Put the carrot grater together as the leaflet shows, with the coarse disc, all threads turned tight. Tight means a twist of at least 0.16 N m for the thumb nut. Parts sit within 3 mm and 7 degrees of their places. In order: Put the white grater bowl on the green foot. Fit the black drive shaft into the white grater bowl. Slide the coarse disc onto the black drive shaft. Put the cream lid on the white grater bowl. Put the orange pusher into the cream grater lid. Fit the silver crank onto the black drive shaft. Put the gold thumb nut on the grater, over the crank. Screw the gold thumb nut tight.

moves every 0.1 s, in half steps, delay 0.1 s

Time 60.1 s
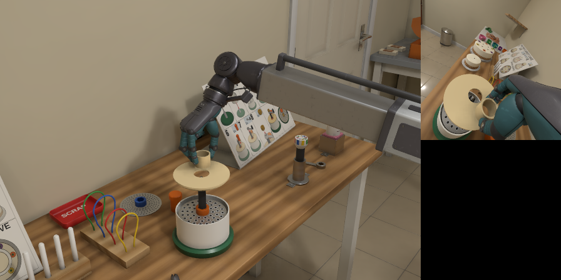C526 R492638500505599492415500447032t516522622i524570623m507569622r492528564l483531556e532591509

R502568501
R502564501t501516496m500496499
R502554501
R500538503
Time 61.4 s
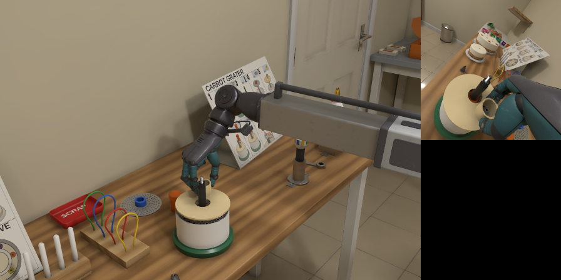C526 R493659500505600492415500447032t515522622i524570623m507569622r492528564l483531556e532609508

R502514501
R502512501
R502508501
hold
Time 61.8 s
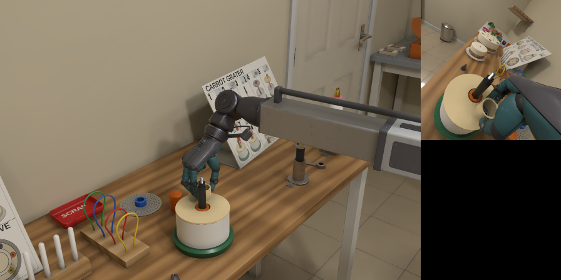C526 R492662500505600492415500447032t515522622i524570623m507569622r492528564l483531556e533612508

hold
Rt500508498i500495499m500498499
R500500503t499500500i500501500m500501500r499500500
R500498503t500499500r499500500
R499494502r501500500
R500480500t500499500i500501500m500501500r501500500
R500466503t500499500
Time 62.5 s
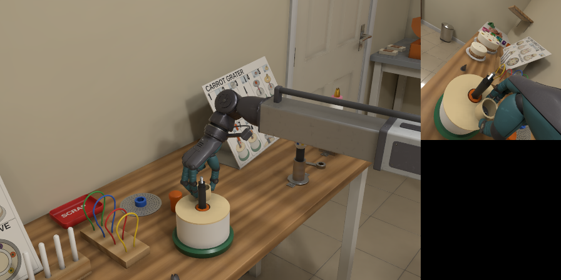C526 R492660500505600492415500447036t515520622i524572623m507571623r493528565l483531556e532610508

R497466510500504500500t500495500i500505500m500505500l500500501
R490478523502510501500t500493500i500509500m500509500r499501505l500500502
R475498542503524502500t500491500i500511500m500511500l499500507
R462518559505536504500t500492500i500509500m500510500r499503507l500500510
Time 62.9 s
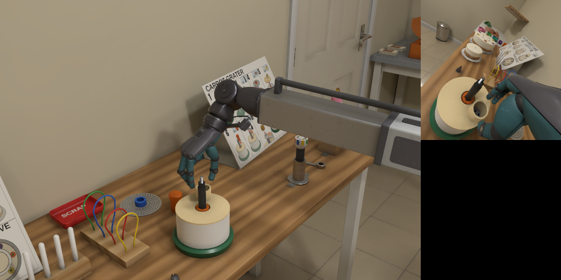C526 R491655503504600493412500452048t515515622i524579623m507578623r492529567l483531558e532606509

R452534562508544503500t500495500r500501505l500500506
R450540555508546503500r500501503
R448544548506548502500r499501503l500500504
R449544544507546500500r499501503
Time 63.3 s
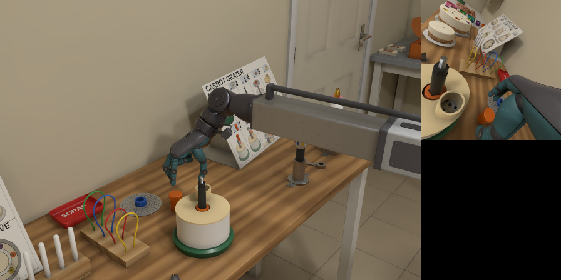C526 R480662515501600496402500482062t515509622i524586623m507585623r492531573l482531565e528611512

R459536534507536500500l500501504
R474524523504526501500r500500502
R487510513503514502500
Rl500501502
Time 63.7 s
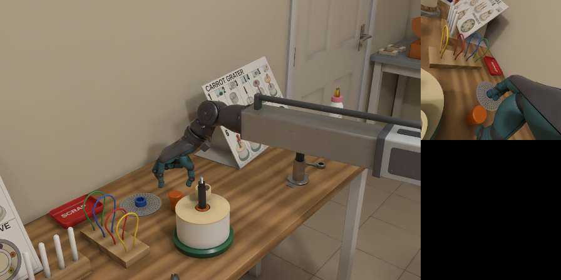C526 R472669522501600499400501507062t515509622i524586623m507585623r491532577l482531569e521617511

hold
hold
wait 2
R501500498
hold
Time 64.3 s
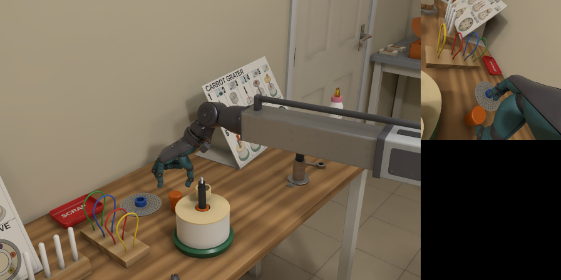C526 R472669522500600500400500507062t515509622i524586623m507585623r491532578l481532570e521618510

R502500501
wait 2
R502512501t500502500m500498500
R502526501t500506500i500497500m500495500
R500534500i500493500
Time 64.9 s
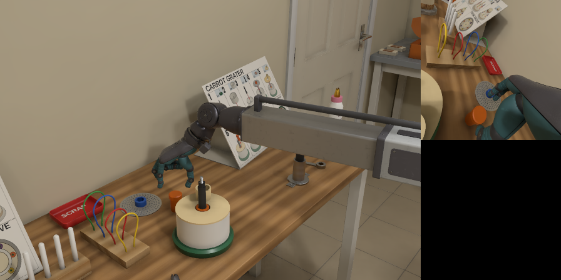C526 R472670521500600500400500507061t515509622i524586623m507585623r491532578l481532570e521619510

R500534500i500492500m500495500
R502526501i500498500m500496500
R502518501i500499500
Rt500502500i500498500
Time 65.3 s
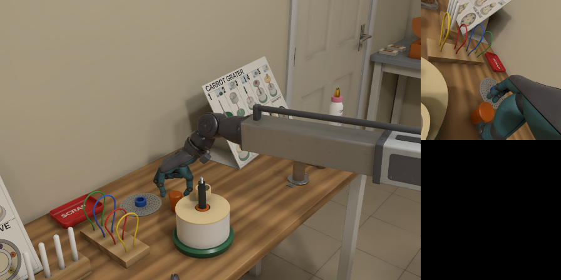C526 R472677521500600500400500507049t515515622i524579623m507579623r491532578l481532570e521625510

R502502501t500503500i500498500
hold
Rt500504499m500497500l501500500
Rt499500500i500495500m500499501
R500500503t500502500i500492500m500496500
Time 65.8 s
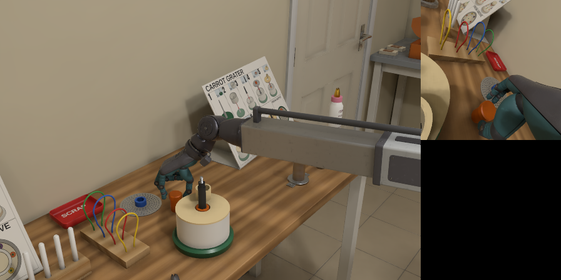C526 R472678521500600500400500507044t515518622i524577623m507577623r491532578l482532570e522626510

Rt500503500i500492500m500495500
Rt500504500i500492500m500494500
R502500501t500504500i500492500m500495500
Rt500499500i500497500m500495500
